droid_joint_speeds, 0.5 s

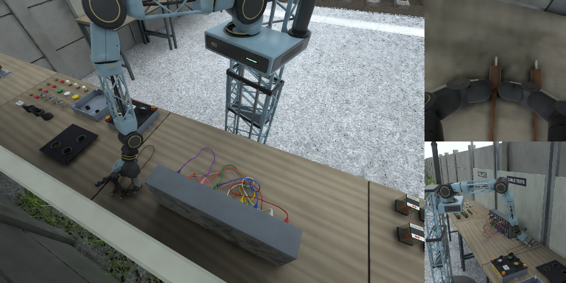R joints 22 79 16 93 -19 -21 60, 822 -34 8, 56 19 -81, 43 -90 8, 7, tips 0 -17 157, 30 125 157, 0 14 160, -30 126 156. Torso joints 822. Camera 781 546 855, -43 -45 -78, -70 71 -3

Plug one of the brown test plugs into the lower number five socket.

[0.02, -0.08, 0.00, 0.09, 0.01, -0.01, 0.00, 1.00, 0.000, 0.003, -0.003, 0.000, -0.012, 0.009, 0.000, -0.005, -0.001, 0.000, -0.006, 0.006, 0.000]
